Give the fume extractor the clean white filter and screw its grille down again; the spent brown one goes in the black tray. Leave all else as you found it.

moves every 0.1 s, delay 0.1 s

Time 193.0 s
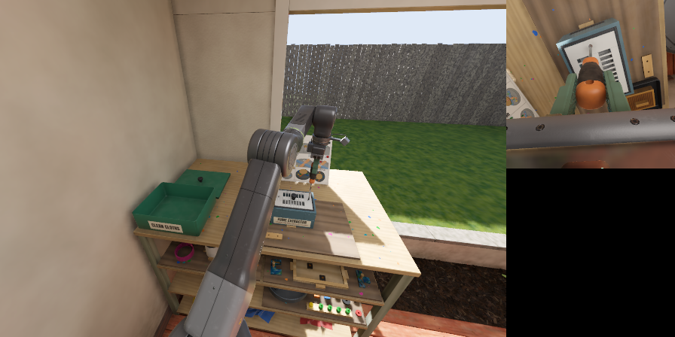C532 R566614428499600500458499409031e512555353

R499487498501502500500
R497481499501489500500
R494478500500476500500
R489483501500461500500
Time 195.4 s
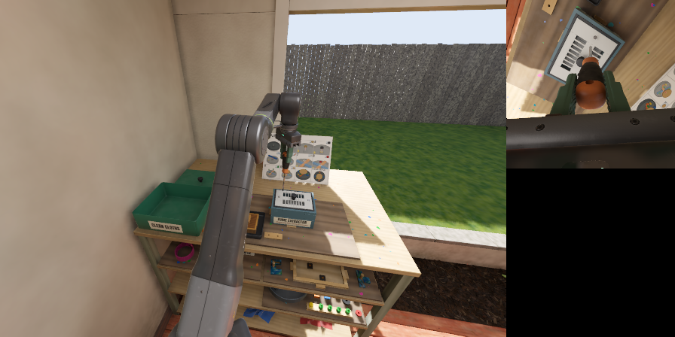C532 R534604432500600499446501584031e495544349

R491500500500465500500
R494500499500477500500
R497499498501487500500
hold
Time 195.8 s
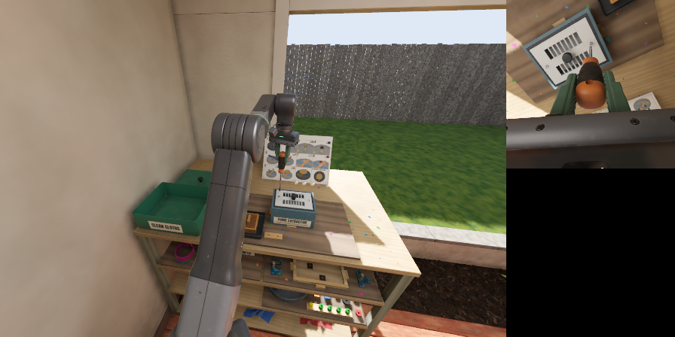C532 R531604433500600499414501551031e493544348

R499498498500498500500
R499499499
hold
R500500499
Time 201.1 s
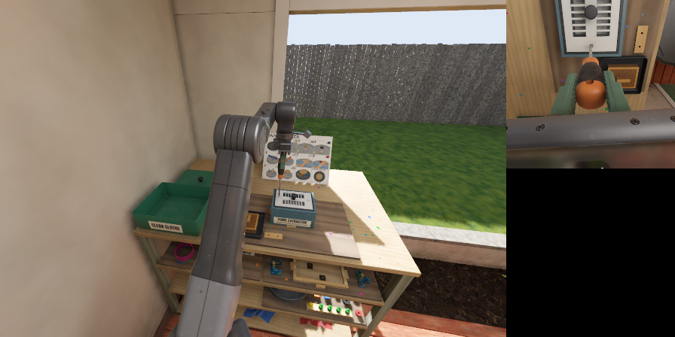C532 R532612434500600500502500400031e494545349

R499499500500441500500
R498499499500441500500
R498499499500441500500
R498498499500441500500
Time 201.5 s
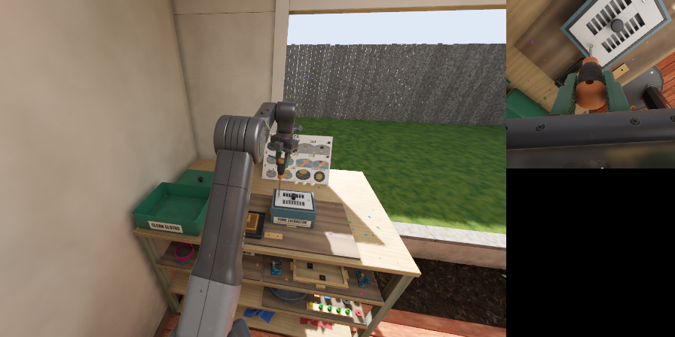C532 R531612434500600500578500437031e494545350

R498499499500441500500
R498499499500441500500
R498499498500441500500
R498498498500441500500
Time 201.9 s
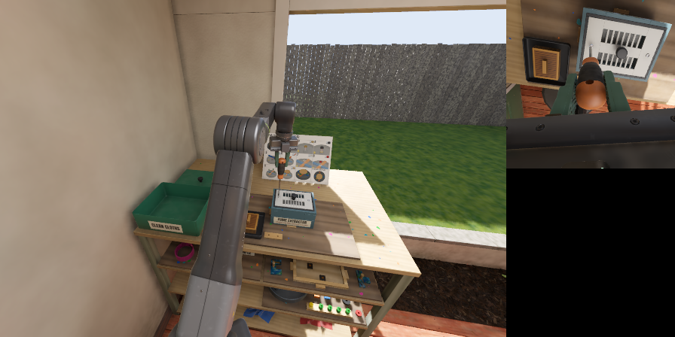C532 R531612435500600500598500520031e493545350

R498498497500442500500
R498499497500442500500
R499499497500441500500
R499499497500441500500
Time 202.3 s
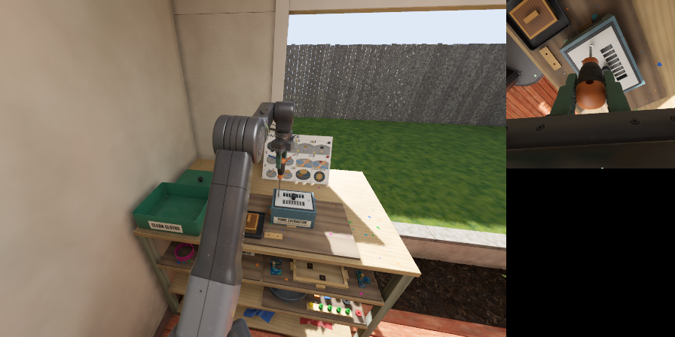C532 R530612434500600499549501587031e493545350

R499499497501445500500
R499499497501465500500
R500498498500487500500
hold
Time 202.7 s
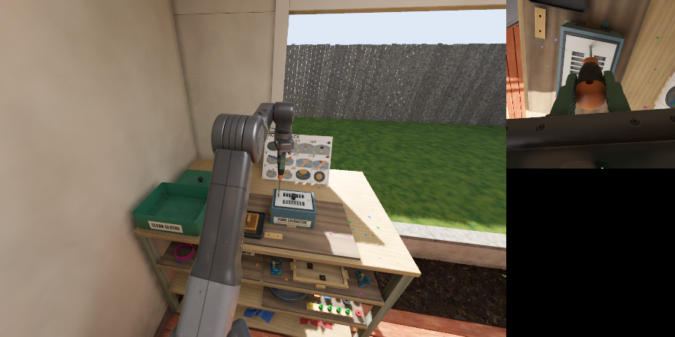C532 R530612434500600500487500599031e493544349

hold
R500503498
R500506499500504500500
R500504500500524500500
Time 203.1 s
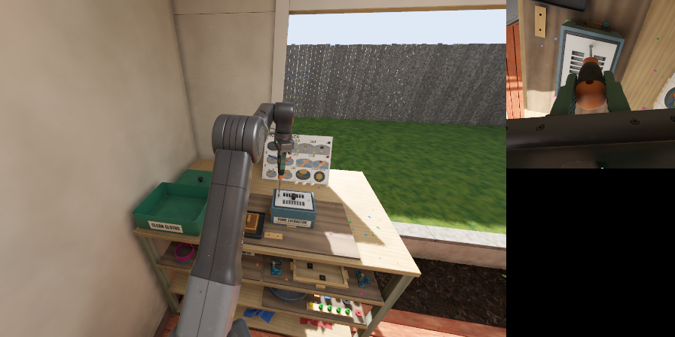C532 R530613434500600499487501599031e493545350

R499502500500546500500
R499502500500557500500
R499502500500559500500
R500502500500559500500
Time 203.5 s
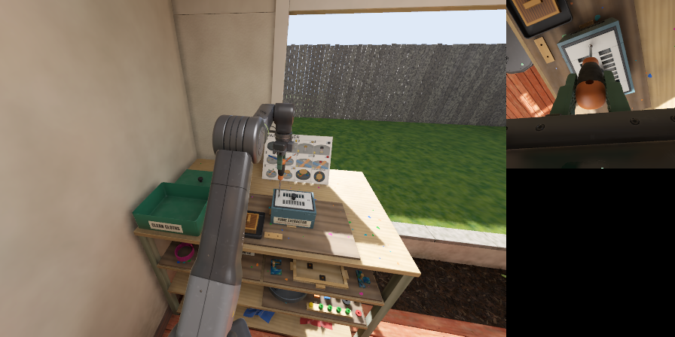C532 R531613435500600499551500586031e493545350

R500501500500559500500
R501501499501560500500
R501501499501560500500
R501501499501560500500
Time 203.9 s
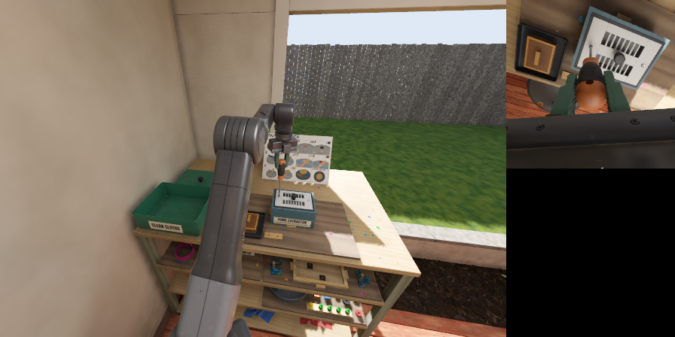C532 R531613435500600499599500517031e493546351

R501501499500559500500
R501501498501559500500
R501501498501560500500
R500501498501560500500
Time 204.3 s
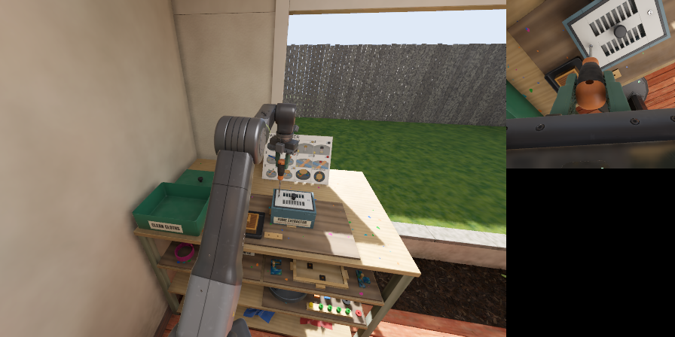C532 R532613435500600500576500435031e494546351

R500501498500559500500
R499501497501559500500
R499501497501560500500
R499501497501560500500
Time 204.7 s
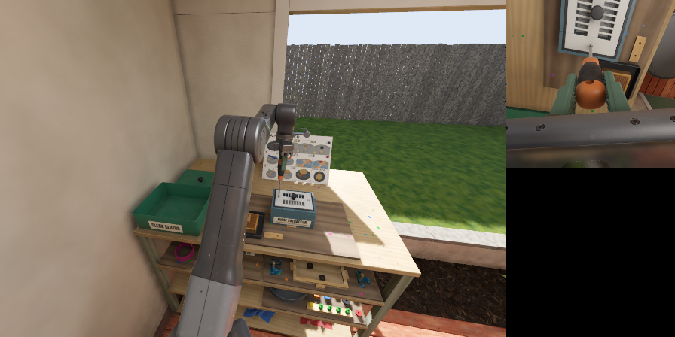C532 R532613434500600500499500400031e494545350

R499501498500559500500
R498501498500559500500
R498501498500560500500
R497501498500560499500
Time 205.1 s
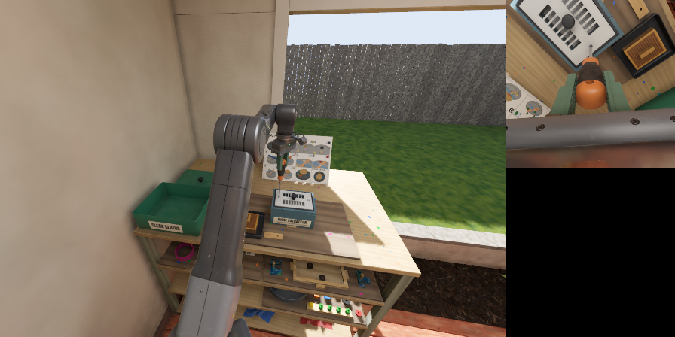C532 R532613433500600500423500436031e494545349

R497501498500555499500
R498497498500535500500
R500494498500510500500
R500494499500479500500
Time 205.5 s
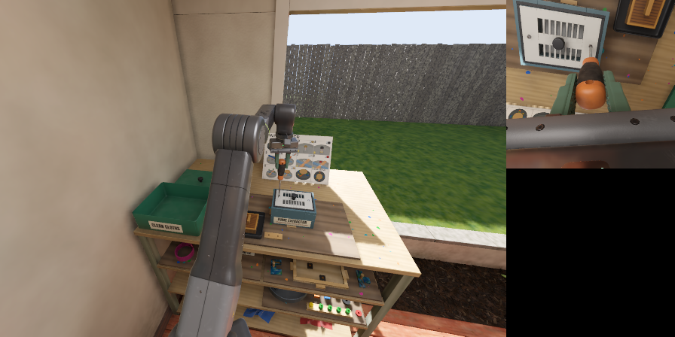C532 R531613433500600500400500493031e493544349

R500496499501454500500
R500498499501443500500
R501498499500441500500
R501499500500441500500
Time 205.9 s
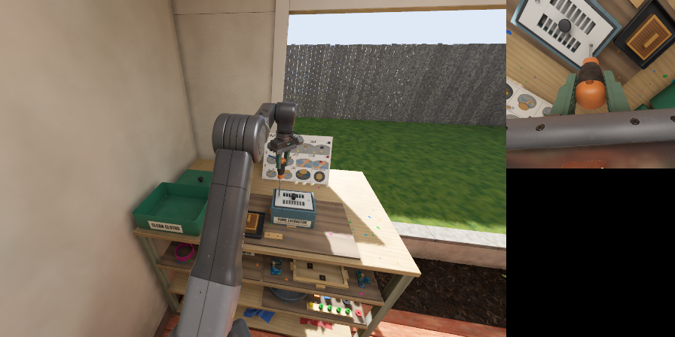C532 R532612433500600501425501434031e493544349

R500499500500441500500
R500499500500441500500
R499498500500441500500
R499499500500441500500
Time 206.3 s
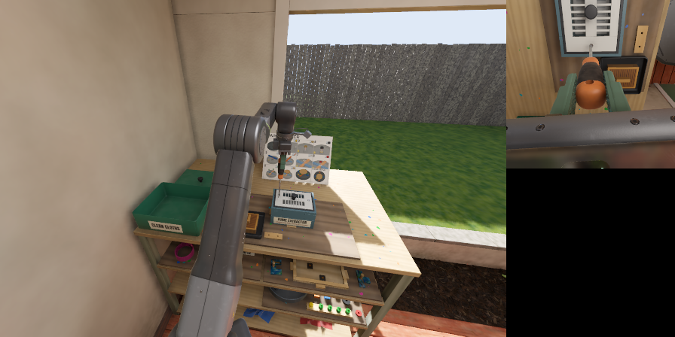C532 R532612434500600500502500400031e494545349

R499499500500441500500
R498499500500442500500
R498499500500442500500
R498499499500441500500
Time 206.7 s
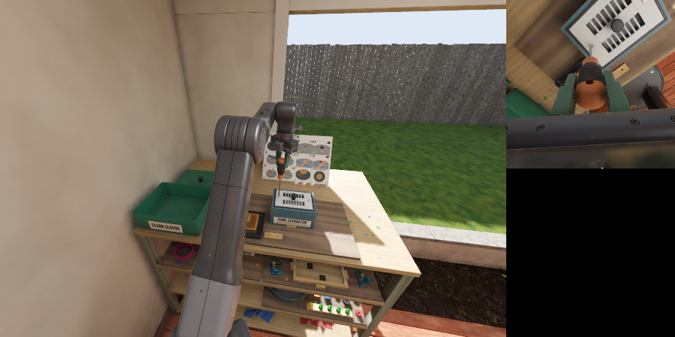C532 R532612435499600500570500429031e494545350

R498499499500441500500
R498498498500441500500
R498498498500441500500
R498498498500441500500
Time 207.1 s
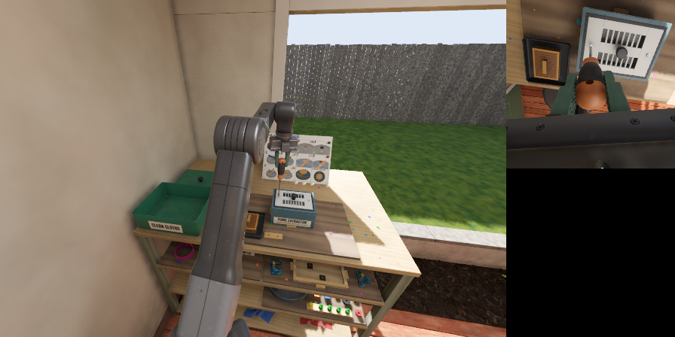C532 R531612435500600499598501519031e493546351

R498499498500441500500
R499499497501441500500
R499499497501441500500
R499498497500441500500
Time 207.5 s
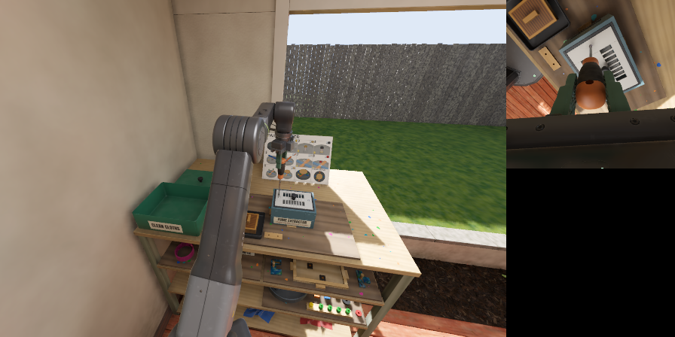C532 R531612434500600499558501582031e493545350

R499500497500445500500
R499503498500465500500
R500505498500491500500
R500504499500522500500
